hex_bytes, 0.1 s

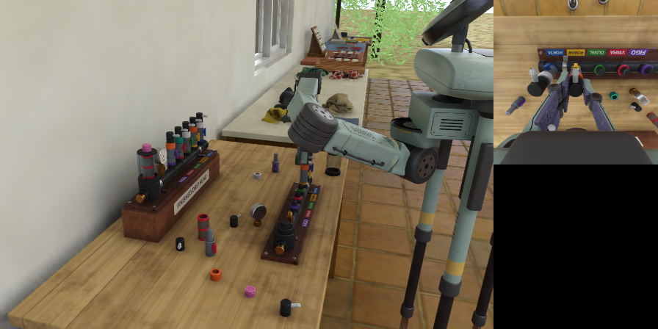R 204 500 1357, 1 100 0, -28 0 -96, 22. Base. Camera 1459, 1 36 93, 100 -2 0

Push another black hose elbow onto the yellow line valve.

800800800800800800BBD800800800
